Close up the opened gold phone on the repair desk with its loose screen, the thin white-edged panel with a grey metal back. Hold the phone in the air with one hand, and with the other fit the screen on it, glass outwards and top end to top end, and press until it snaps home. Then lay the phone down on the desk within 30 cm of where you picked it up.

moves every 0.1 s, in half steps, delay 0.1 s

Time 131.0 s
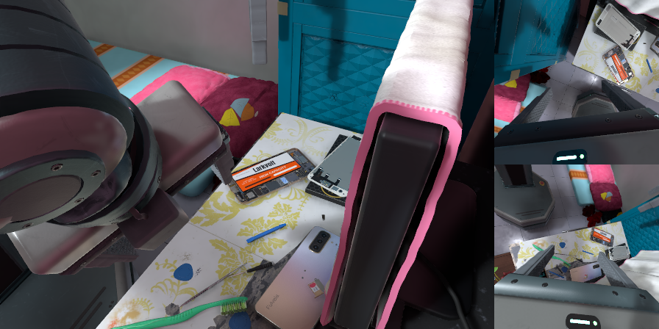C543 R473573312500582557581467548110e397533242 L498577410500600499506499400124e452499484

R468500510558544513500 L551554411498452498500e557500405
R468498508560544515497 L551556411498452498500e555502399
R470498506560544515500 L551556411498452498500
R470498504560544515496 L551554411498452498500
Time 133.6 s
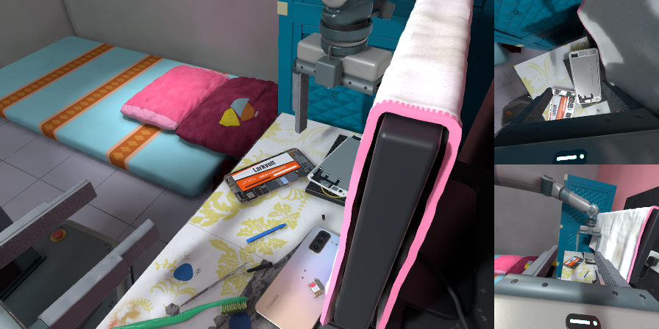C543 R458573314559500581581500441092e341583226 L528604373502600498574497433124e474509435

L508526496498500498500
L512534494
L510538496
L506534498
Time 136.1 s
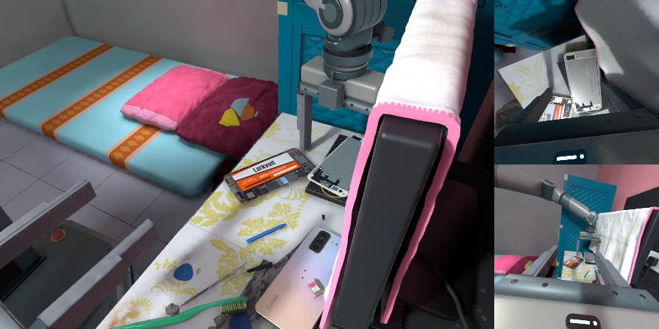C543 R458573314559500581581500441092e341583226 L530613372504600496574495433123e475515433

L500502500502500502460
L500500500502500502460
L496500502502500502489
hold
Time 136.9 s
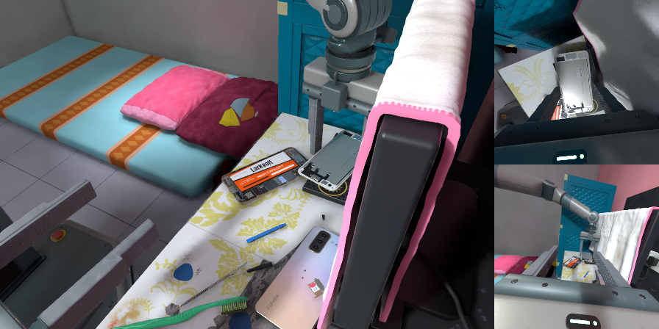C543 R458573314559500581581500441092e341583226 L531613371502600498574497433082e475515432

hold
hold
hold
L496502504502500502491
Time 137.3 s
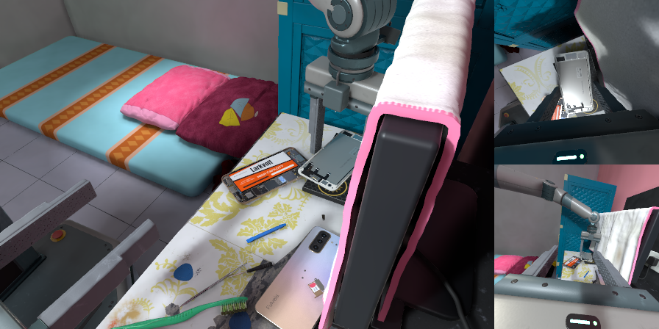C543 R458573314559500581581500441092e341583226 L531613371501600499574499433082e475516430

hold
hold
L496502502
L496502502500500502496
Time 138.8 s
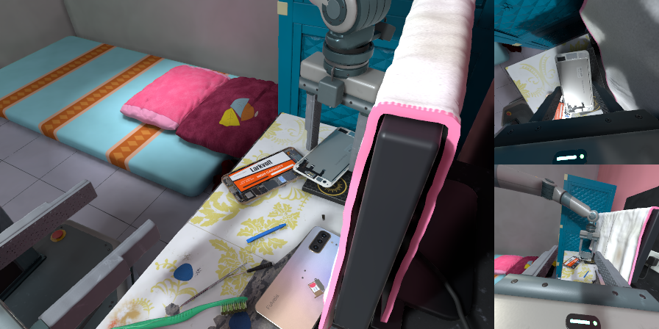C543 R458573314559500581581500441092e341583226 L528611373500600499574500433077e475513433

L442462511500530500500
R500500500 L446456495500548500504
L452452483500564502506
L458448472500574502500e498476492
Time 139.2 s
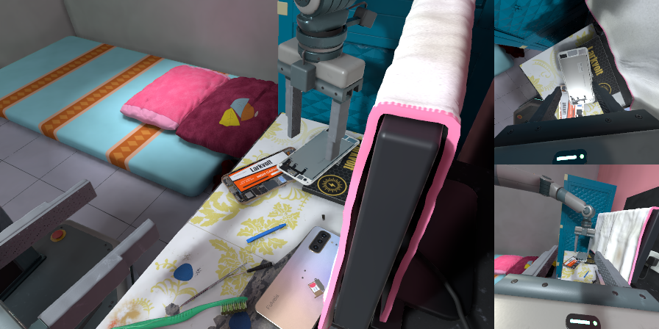C543 R458573314559500581581500441092e341583226 L519607375501600499566499425077e473507441

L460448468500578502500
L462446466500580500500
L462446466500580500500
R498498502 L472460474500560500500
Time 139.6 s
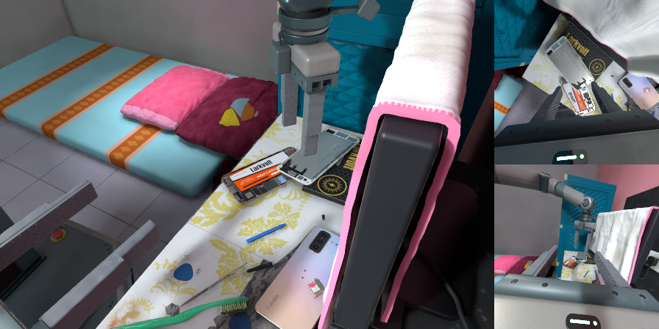C543 R459573314559500581581500441092e341583226 L512597370500600499523499403073e472503441

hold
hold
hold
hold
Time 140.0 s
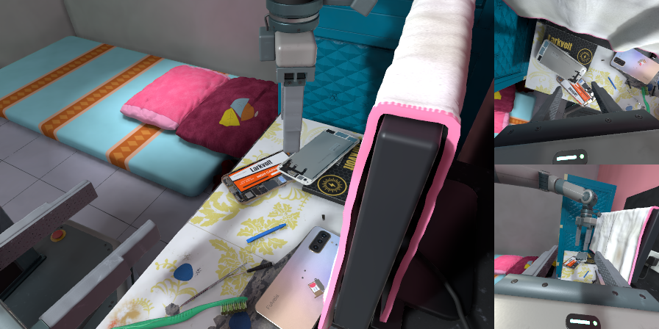C543 R459573314559500581581500441092e341583226 L508592366500600499497499400073e472502440

L500500502500496500500
L504502504498492498500
L508508510498482498500
L514512514496474498505
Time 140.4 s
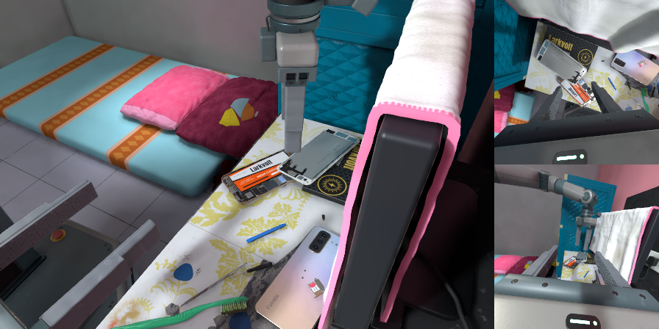C543 R459573314559500581581500441092e341583226 L509593367500600499499499400073e472502441

L520516518494466496500
L524520520494460496500
L526522522494456496500
L526522522492454496505
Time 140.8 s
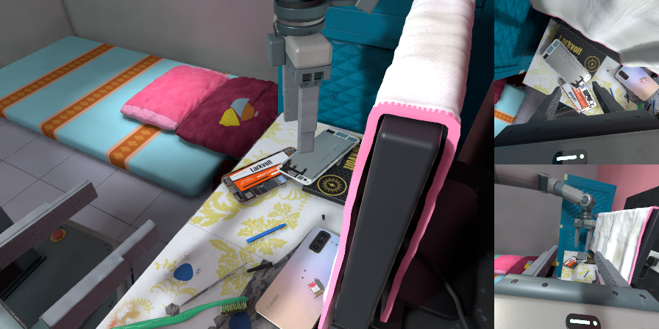C543 R459573314559500581581500441092e341583226 L512596369502600496519496402078e472504443

L528522522492454496500e498510514
L528522524492454494505
L528520524494456494500
L528520522494456496500
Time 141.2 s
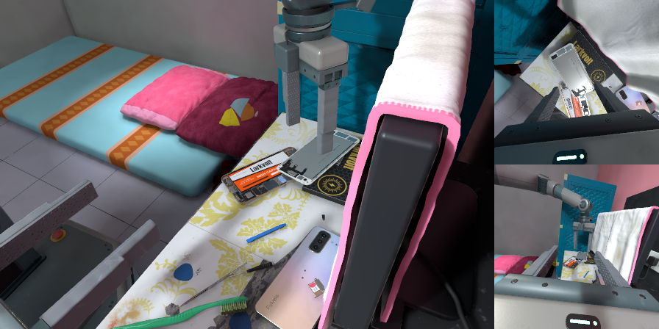C543 R459573314559500581581500441092e341583226 L517600373506600493545491411088e471506447

L526518520494460496500
L522518518494464496500
L514512514496472496500
L508508510496480498500
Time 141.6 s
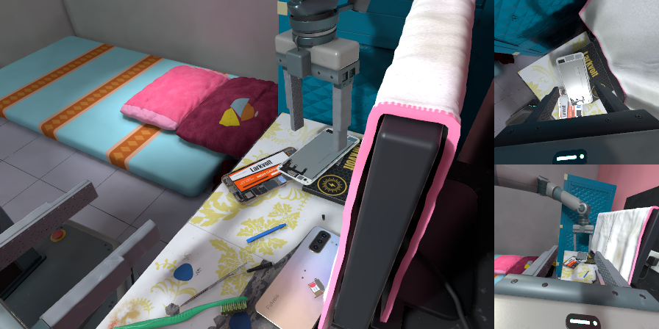C543 R459573314559500581581500441092e341583226 L522604376510599491564487424088e471507449

L504502506
hold
hold
L498498500
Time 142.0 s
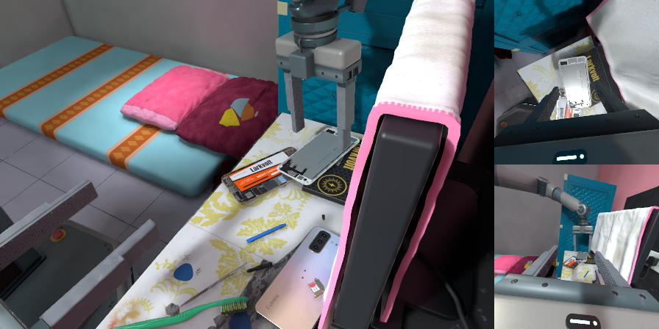C543 R459573314559500581581500441092e341583226 L523605377511599491568486429088e471508450

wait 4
L498498498
hold
hold
hold
L498504500502500500500
L500512500
L500522498504500500500
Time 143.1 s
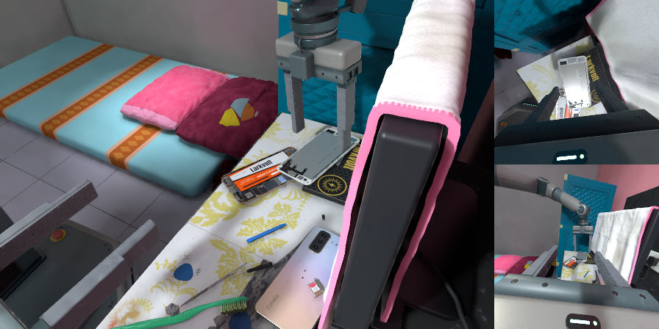C543 R459573314559500581581500441092e341583226 L523605377511599491568486428088e471508450

L502530498504500500500e510512472
L502532498504500500500
L502530500
L500524500
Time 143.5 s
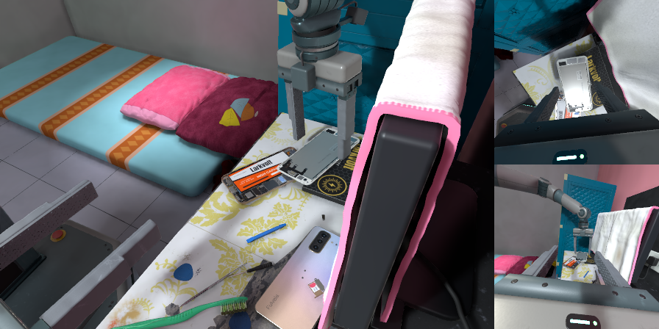C543 R459573314559500581581500441092e341583226 L524610377511599493568488428088e472510447

L498518500
L498510500
hold
hold
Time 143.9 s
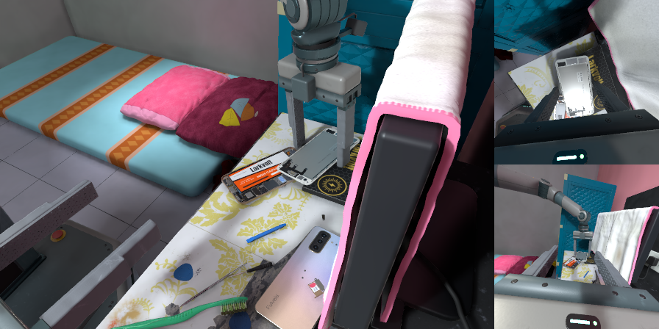C543 R459573314559500581581500441092e341583226 L524613377511599494568488428088e472512446

hold
L498498502500498500485
hold
hold
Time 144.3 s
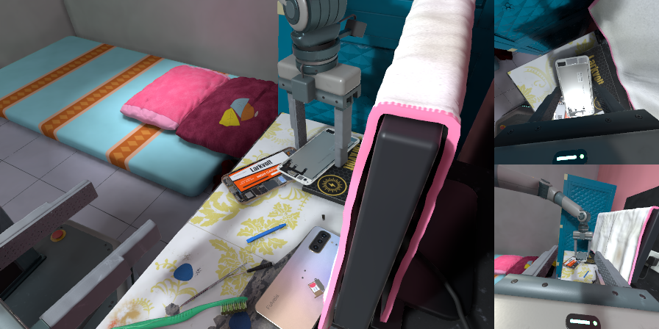C543 R459573314559500581581500441092e341583226 L524614377511599494569488428076e472512446

L498498500
hold
L498498500500500500496
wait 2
L498496500
L498492500
L494484502500502500500
L490472502500504500500
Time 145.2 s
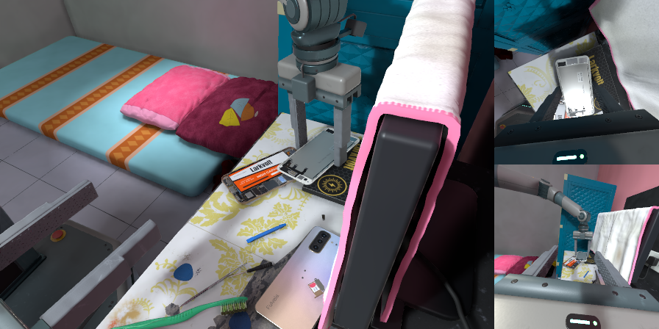C543 R459573314559500581581500441092e341583226 L524613377510599494569488429076e472512446

L482462498502514500500
L474452492502524500500
L468448484502542498500
L462446476502556498500e496474500
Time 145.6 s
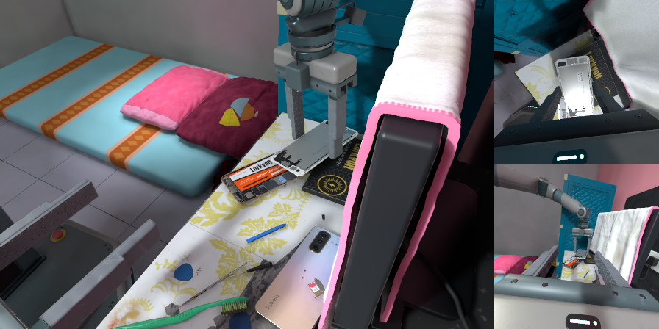C543 R459573314559500581581500441092e341583226 L521607376510599494562489422076e472509447

L460448468504570498500e498474492
L456450464504576500500e500480488
L456450460504580500500e500480486
L456450462504582500500
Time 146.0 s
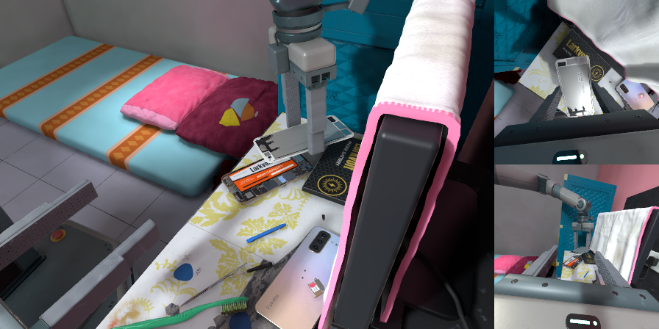C543 R459573314559500581581500441092e341583226 L514599371508599492526490404076e471505448

L456448460504582498500
L456448462504582498500
L456450460504582498500
L456452462506582498500e502482474
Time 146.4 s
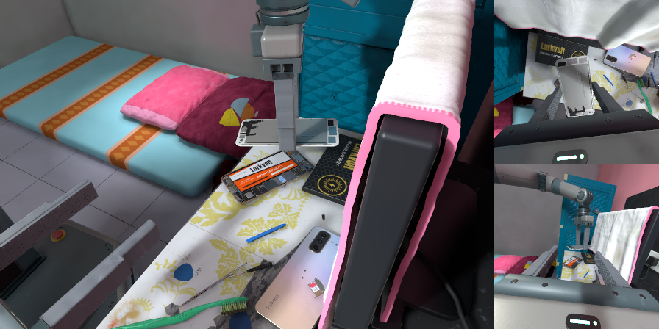C543 R459573314559500581581500441092e341583226 L507590364505599491478492403076e470502446

L456454460504582498500e502478470
L454456460504582498500
L450460459504582498500
L450466457504580498500
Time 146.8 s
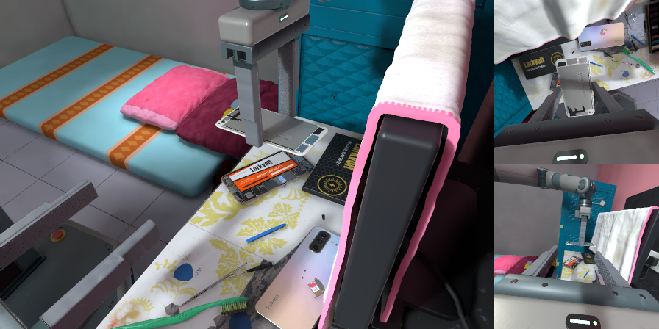C543 R459573314559500581581500441092e341583226 L500583357502600492435495424076e471498442

L448472455504580498500
L448476455506582500500e505492452
L446478455506582500500e505492450
L445478453504582498500e503490450
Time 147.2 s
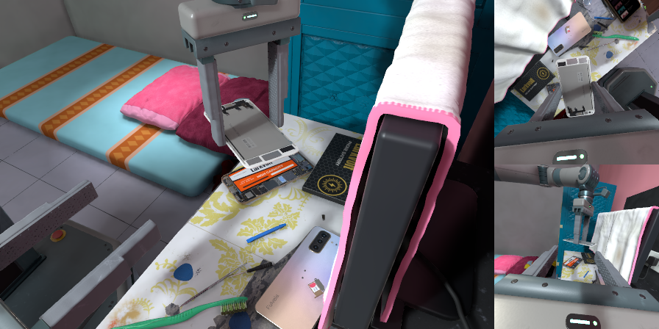C543 R459573314559500581581500441092e341583226 L491579350500600494407498462076e471497436

L446478453504580498500e503494448
L445478453504580498500e501492448
L445478453504582498500
L448480455504580498500
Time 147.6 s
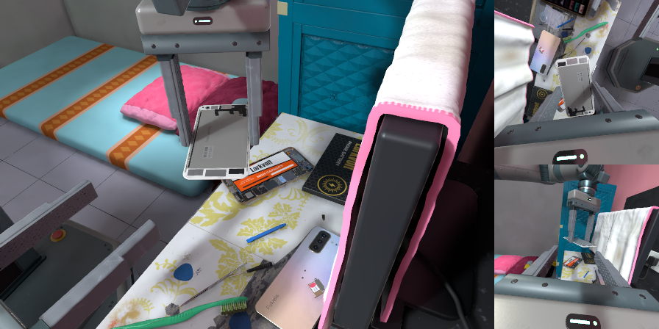C543 R458573314559500581581500441092e341583226 L482575342499600497400500509076e472495428

L452482459504574500500
L458484464502564500500
L468486474502548500500
L478490482500534500500e498494474
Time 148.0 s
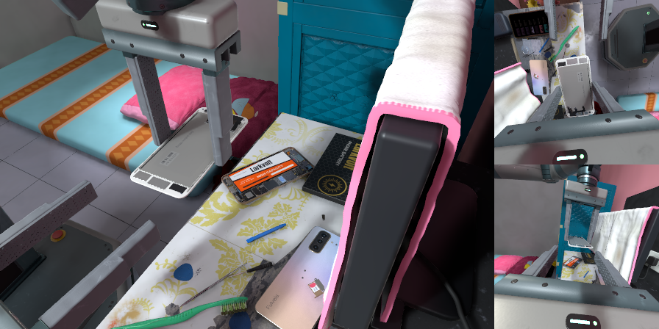C543 R458573314559500581581500441092e341583226 L474572334499600500413499549076e472494420

L488494492e498494482
L494496496500508500500e500498490
hold
hold
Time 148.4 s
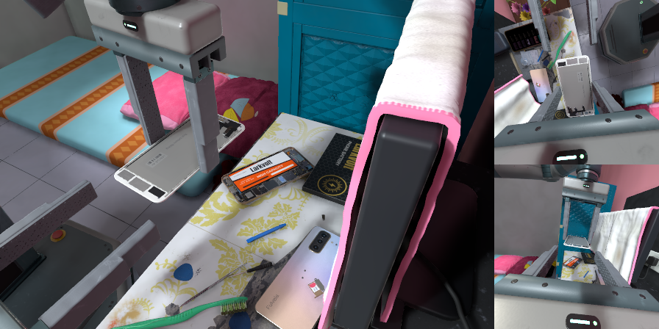C543 R458573314559500581581500441092e341583226 L472572333499600500419499559076e471493417

L498498502
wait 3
L500498504
hold
hold
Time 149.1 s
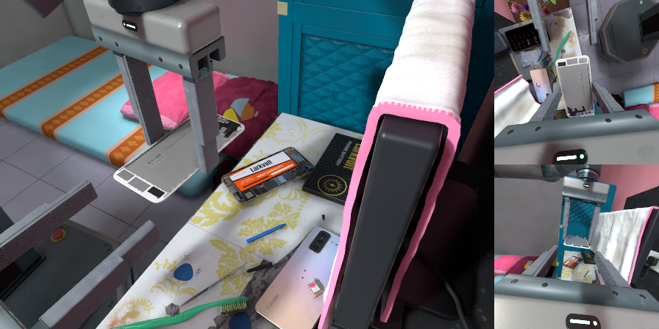C543 R458573314559500581581500441092e341583226 L472572333499600500419499559076e472493417

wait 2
R502498508
R508498514
R516498526
R524498538 L498498502
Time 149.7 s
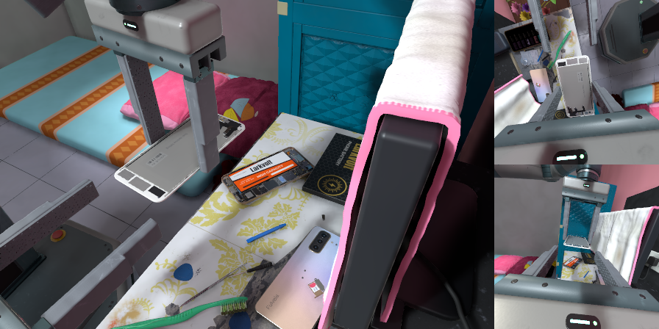C543 R459573314559500581581500441092e342583227 L472572333499600500419499559076e472493417

R533498550
R537498556502500502500
R537498554
R532498548
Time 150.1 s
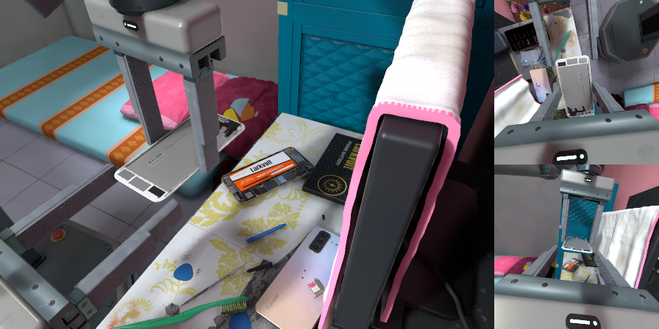C543 R464573321559500581581500441092e349584229 L472572333499600500419499559076e472493417

R524498536
R516498526
hold
hold
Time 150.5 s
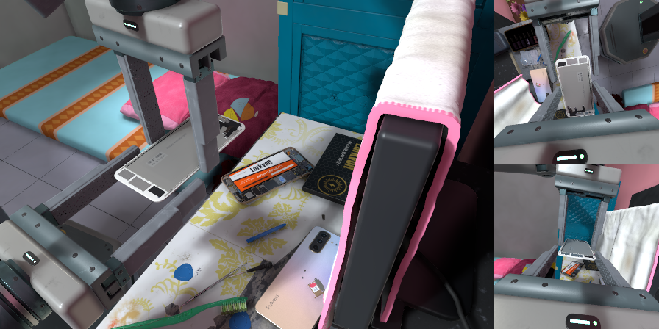C543 R469573328559500581581501441092e356583232 L472572333499600500419499559076e472493417

hold
R498498502498500500481
hold
R498498502
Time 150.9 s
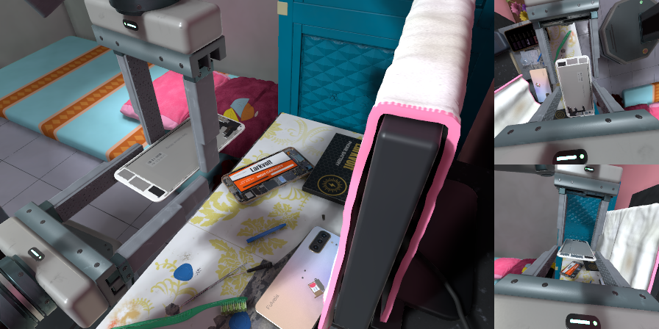C543 R470573329559500581581501441086e357583232 L472572333499600500419499559076e472493417

hold
hold
R498498500500500500496
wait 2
L498498502500502498514
hold
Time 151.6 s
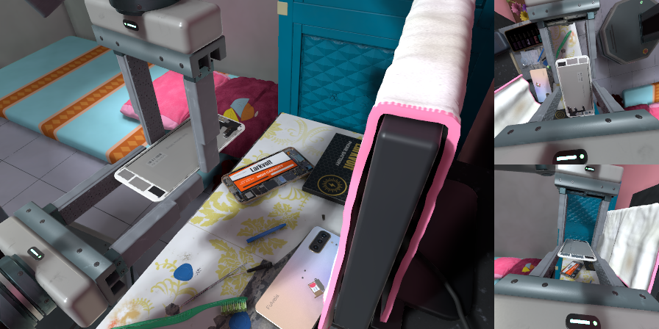C543 R469573329559500581581501441077e357583232 L472572333499600500419499559079e472493417

R498498502
L498498500500500500500
L500498502
L502494506
L506490514
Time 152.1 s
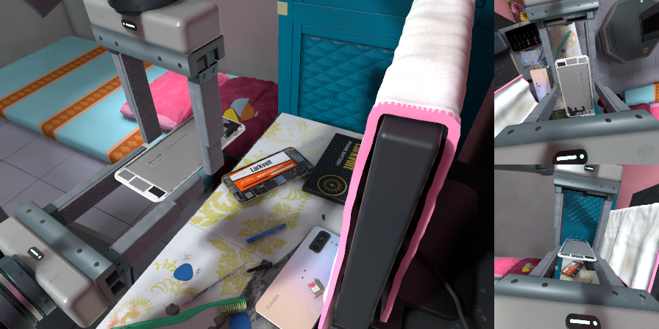C543 R469573329559500581581501441077e357583232 L472572333500600500420500559090e472493417

L518484528
L530480546
L547482570
L559486585e497506574
